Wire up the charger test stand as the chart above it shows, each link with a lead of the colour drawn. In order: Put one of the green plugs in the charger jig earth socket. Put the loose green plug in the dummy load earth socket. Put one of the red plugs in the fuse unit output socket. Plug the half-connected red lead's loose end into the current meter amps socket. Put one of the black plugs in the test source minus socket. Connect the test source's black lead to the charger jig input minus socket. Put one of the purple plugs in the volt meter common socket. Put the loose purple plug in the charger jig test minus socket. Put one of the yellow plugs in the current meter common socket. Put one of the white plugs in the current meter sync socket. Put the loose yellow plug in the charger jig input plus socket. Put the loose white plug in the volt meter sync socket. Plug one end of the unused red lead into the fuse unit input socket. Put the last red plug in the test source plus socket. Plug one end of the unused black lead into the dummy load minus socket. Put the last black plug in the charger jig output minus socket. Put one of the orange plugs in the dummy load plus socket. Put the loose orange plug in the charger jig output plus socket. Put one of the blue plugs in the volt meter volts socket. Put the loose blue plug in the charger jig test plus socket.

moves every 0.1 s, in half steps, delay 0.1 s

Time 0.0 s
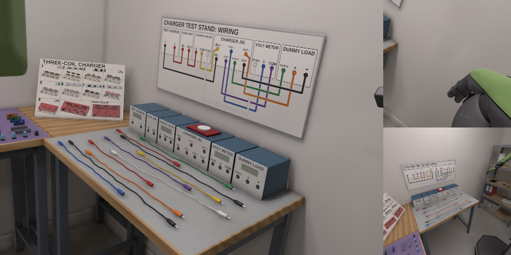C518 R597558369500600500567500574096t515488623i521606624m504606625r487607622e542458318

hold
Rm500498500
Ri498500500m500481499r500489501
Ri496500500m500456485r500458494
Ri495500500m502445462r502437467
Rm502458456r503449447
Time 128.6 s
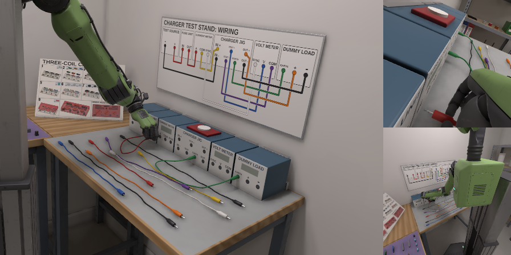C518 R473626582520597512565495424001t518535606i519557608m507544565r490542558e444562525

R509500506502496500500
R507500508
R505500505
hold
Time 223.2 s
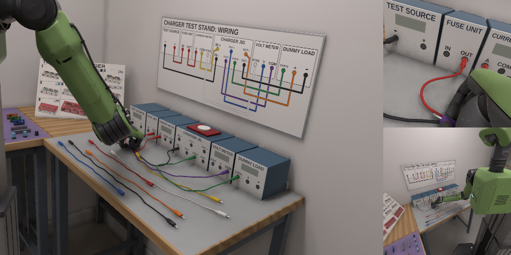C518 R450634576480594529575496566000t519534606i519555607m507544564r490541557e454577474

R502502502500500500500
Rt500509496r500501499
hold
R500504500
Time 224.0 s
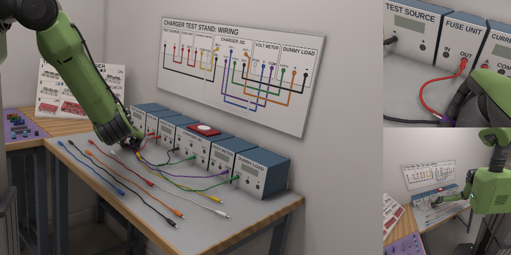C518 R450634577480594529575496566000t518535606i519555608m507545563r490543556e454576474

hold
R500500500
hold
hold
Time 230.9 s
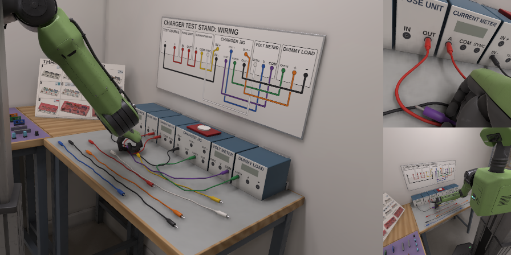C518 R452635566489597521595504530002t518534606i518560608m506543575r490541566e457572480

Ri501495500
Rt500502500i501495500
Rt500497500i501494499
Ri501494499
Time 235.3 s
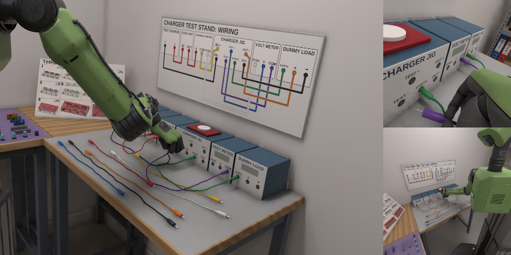C518 R496621542518595527584500445000t517536606i519553608m507544565r490542557e466570469

R492508509505550505500
R492512511503548507500
R501524516501536506500
R514532523501520506500
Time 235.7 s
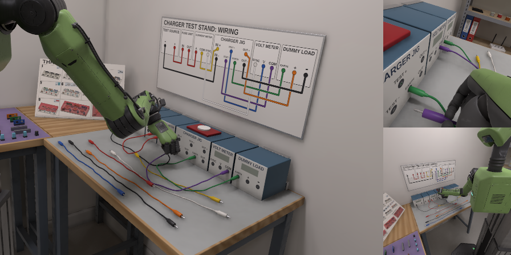C518 R496624544522595523562505422000t517536606i519553608m507544565r490542557e460572480

R522530523503508505500i501496498
R522520521t501505498i501495498m500500499
R512510511502500502500t501506497i501494497r500500499
R503502505t501504498i501496498
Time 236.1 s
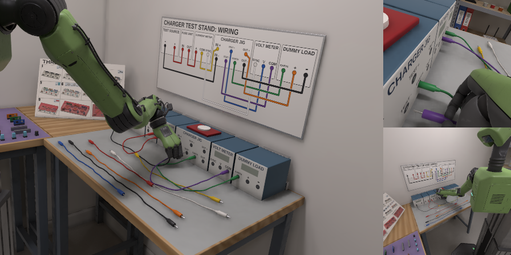C518 R499629548520595523559507419000t517536606i519553608m507544564r490542557e459571486

hold
R500498500r500500501
Rm500500501
R502500498502500498500
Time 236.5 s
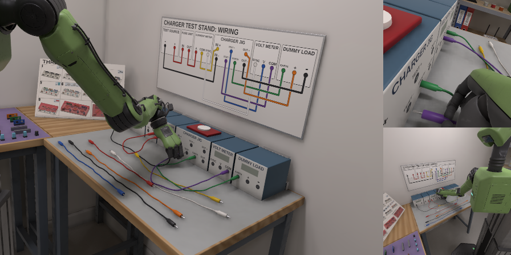C518 R499629548520595523559507419000t518536606i520553608m507544564r490542557e459571486

R504498499505498497500
R506498501
R505500503
R505500505
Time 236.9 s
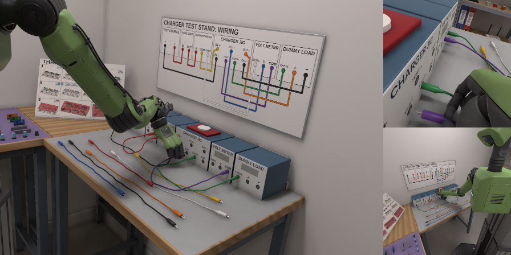C518 R500628548521595525560508420000t518536606i520553608m507544565r490542558e459571486

R505500505
R505498505
R505500505
hold
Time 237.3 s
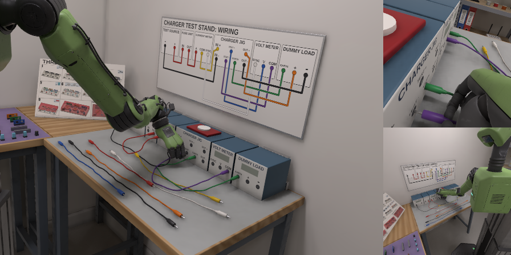C518 R501628549520595525560509420000t518536606i520553608m507544565r490542558e459570487

R502500502500500500500
Ri500496498
hold
R502500502t501506498i501495497m500500499r500500499
R507500506502500498500t501507497i501494497
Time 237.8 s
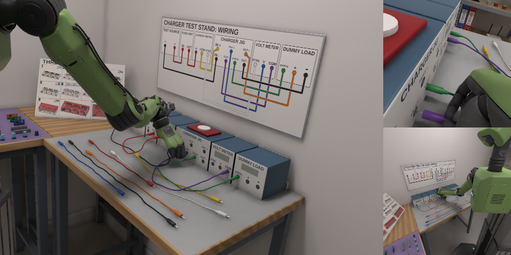C518 R502628549520595525560509420000t517536606i519553608m507544565r490542558e459570487

R512502511504502499500i501493496m500501498
R515500515t502508496r500501499
R517498518504500501500
R517496518i502492495
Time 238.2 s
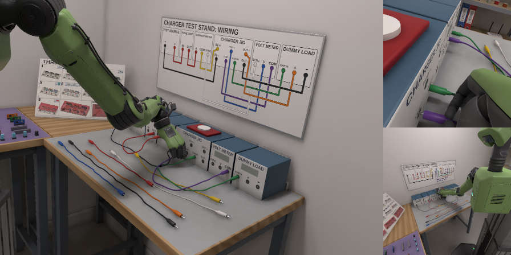C518 R503629551521594527559510420000t515537606i519553608m507545563r490543556e459569489

R519496518
R520496521
R518496520
hold
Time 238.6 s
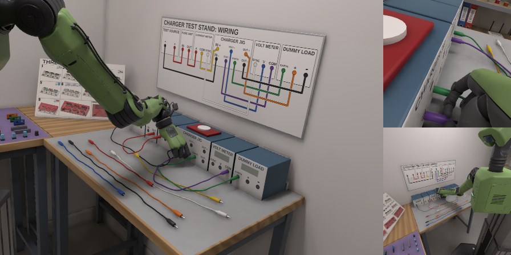C518 R504629552520594527559511420000t514537605i523554609m507545563r490543556e459568490

hold
R504498509
R496500501
R496500499
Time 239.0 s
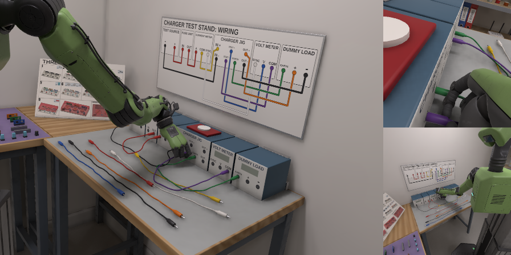C518 R505628552521594528559511420000t513537605i523554609m507545563r490543556e459569489

hold
hold
R500500500500500500500
R500500500
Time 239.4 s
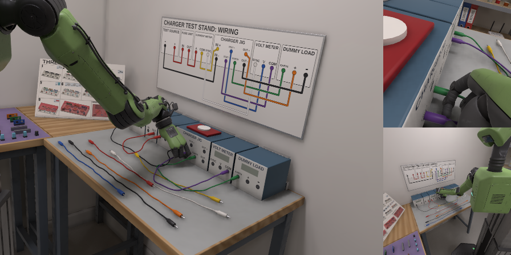C518 R504629552521594528559511420000t515537605i523554609m507545563r490543556e459569489

hold
hold
R500500500
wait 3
Rt503508497
Rt503507497i497492495m500499501r500499501
Rt503502499i497498497m500499505r500498504
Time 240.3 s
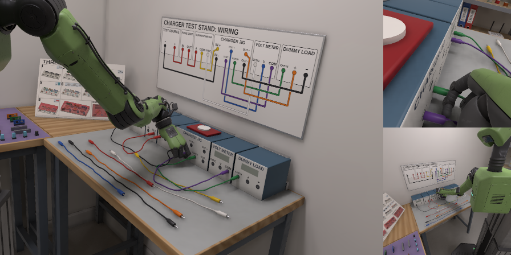C518 R504629551521594528559510420000t515537605i523554609m507545563r490543556e459569489

Rt502496501i497506499m500500506r500500506
Rt502495502i499509500m500499508r500498508
Rt502495501i498509500m500499507r500498507
Ri498504500r500498504
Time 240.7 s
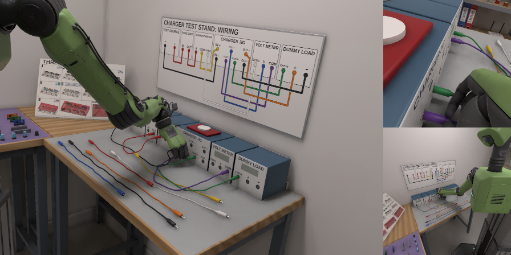C518 R504629551521594528559510420004t517533607i519560608m507544571r490541563e460569489

Ri499502500
hold
R495484495498500498500
R488456487497500495500
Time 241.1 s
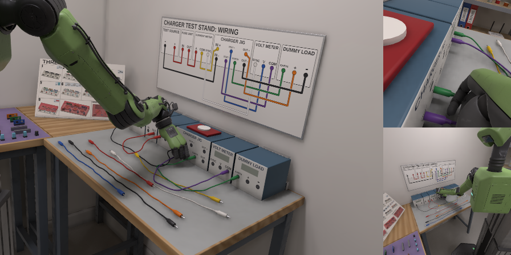C518 R504628551522594527559510420007t518531606i518563608m507543574r490540566e460569488

R476444479498492491500t500501500
R466454468498480491500
R462476466500466492500i500499500
R467498473501452494500
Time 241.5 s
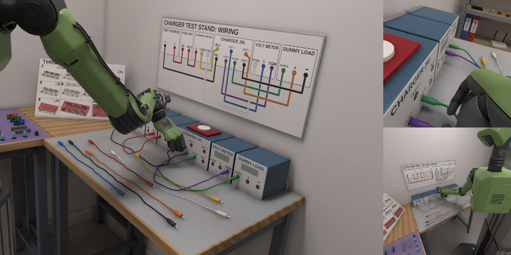C518 R498619546524593529569505428006t518532606i518563608m507543574r490540566e464570477

R473510480501446496500
R479508485501446496500
R480504488501452496500
R482500490501458496500
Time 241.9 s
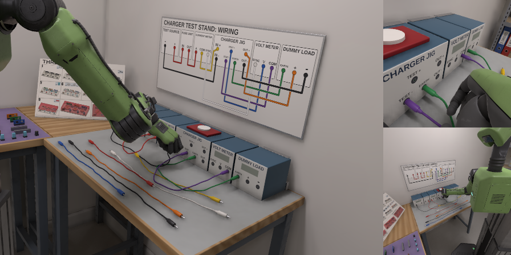C518 R493620542514592537591503458006t518532606i518562608m507543574r490540566e469568462

R487500493500470498500
R495500497500486498500
hold
hold
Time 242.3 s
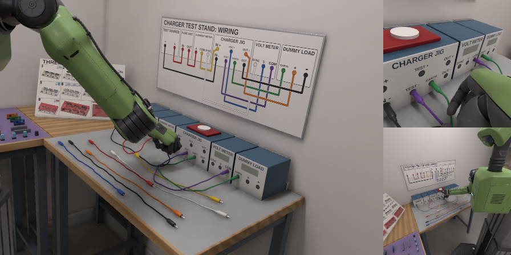C518 R491620542511591539596501471006t518532606i518562608m507543574r490540566e471566457

hold
hold
B500500506
B500500521
R498500502 B500500539
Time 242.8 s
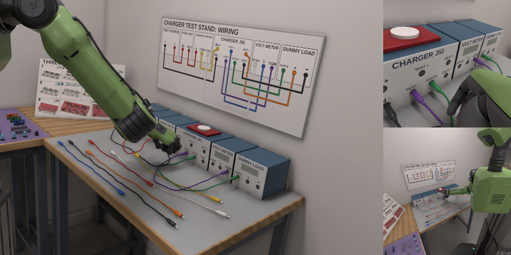C518 R491620543510591539596501471006t518532606i518562608m507543574r490540566e471566459

B500500548
B500500543
B500500526
hold
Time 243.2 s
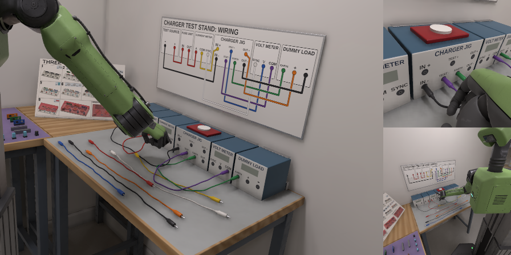C518 R477620557506592540599501483006t518532606i518562608m507543574r490540566e467567471

R503500496
hold
hold
hold
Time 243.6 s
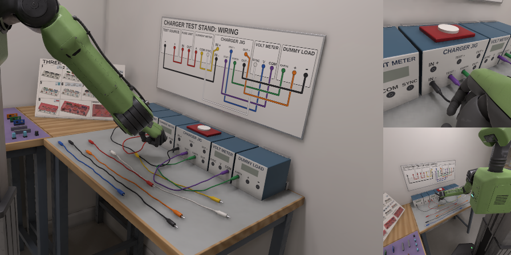C518 R476620557505592540599501483006t518532606i518562608m507543574r490540566e468566471

hold
hold
R495500497500484498500
R487500493501466496500
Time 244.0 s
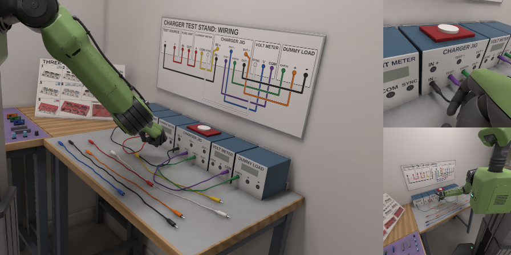C518 R476620557505591540599501484006t518532606i518562608m507543574r490540566e468566470

R478498487499452496500
R473500484499444496500
R468506477496446497500
R469514471494450499500
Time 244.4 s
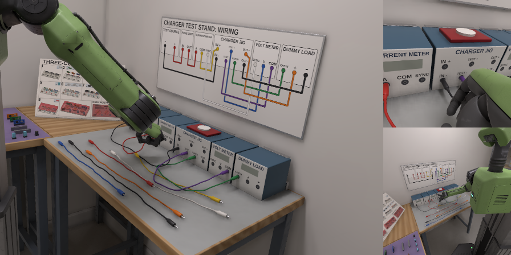C518 R472620554494592539598498519006t518532606i518562608m507543574r490540566e476558462

R472518470494460499500
R476520470494470501500
R486514481496484501500
R494506491
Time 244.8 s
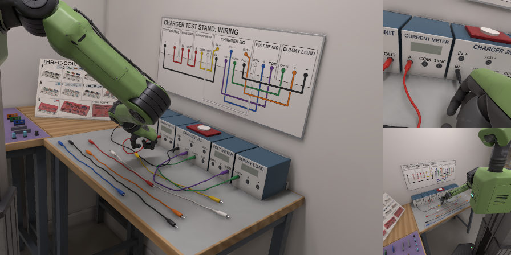C518 R466623548485593533590499543006t518532606i518562608m507543574r490540566e479553458

hold
R500500500500500500500
hold
R500502502t500497500i500503500
R496510507
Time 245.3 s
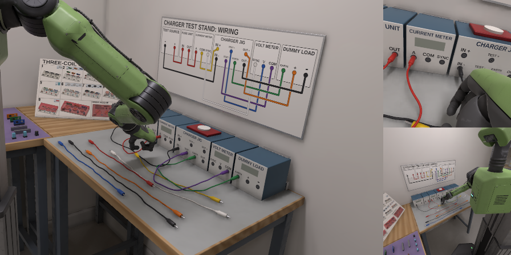C518 R466624547485593532590499544006t518532606i518562608m507543574r490540566e479553457

R494518517t500497500
R491526525498500502500
R488532526
R487534522497498504500
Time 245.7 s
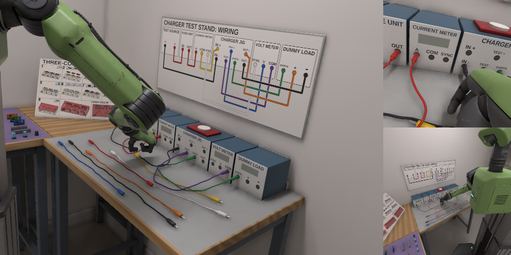C518 R464628551484594531590500544010t518529606i518565608m507543574r490540566e473561458

R489532516
R492526509499500504500
R495518505500500502500
R498510502
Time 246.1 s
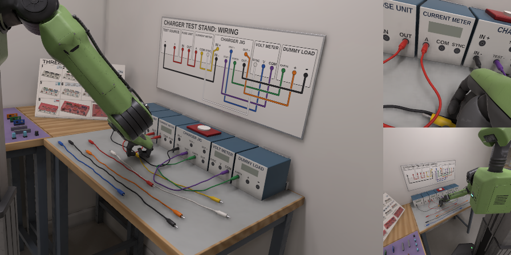C518 R462634554482594530589503545010t518529606i518565608m507543574r490540566e467567459

hold
R500502500500500500500
hold
Rt500504500i500496500
Rt500505500
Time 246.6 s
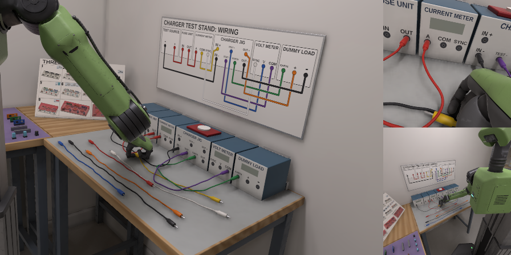C518 R462635554481594530589503545010t518529606i518565607m507543574r490540566e467567460

Ri500496500
Ri500496501
Rt500502500i501496501
Rt500498500i501495500
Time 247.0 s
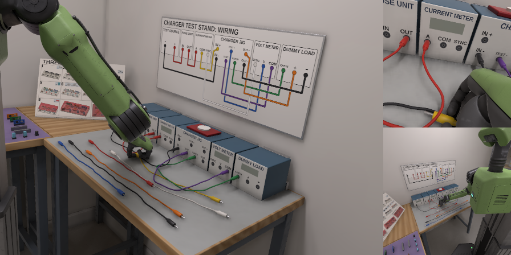C518 R462635554481594530589503545003t518533607i518560608m507543574r490540566e467567460

Rt500497500i501495500
Ri500494500
Ri500495500
Ri500495500
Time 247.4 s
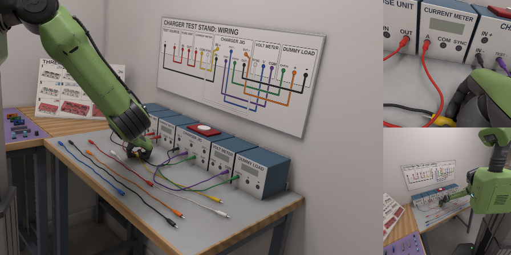C518 R462635554481594530589503545004t518530607i519556609m507543574r490540566e467567460

Ri501494499
Ri501494498
Ri501494498
Rt500503499i501497498
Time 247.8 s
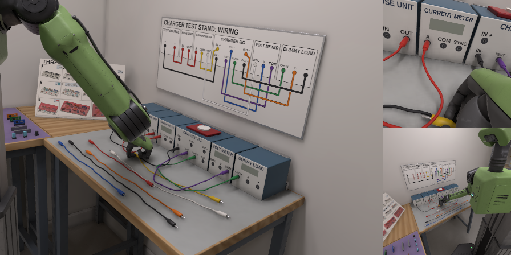C518 R462635554482594530589503545004t518530607i519554609m507543574r490540566e467567460

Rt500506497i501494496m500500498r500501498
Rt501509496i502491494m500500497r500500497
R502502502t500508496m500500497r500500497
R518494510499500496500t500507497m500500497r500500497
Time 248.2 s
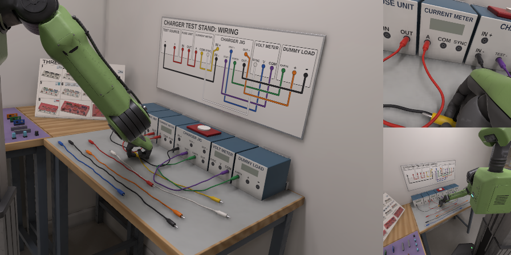C518 R462635554482594530589503545001t519533606i521554609m507543572r490540564e467567460

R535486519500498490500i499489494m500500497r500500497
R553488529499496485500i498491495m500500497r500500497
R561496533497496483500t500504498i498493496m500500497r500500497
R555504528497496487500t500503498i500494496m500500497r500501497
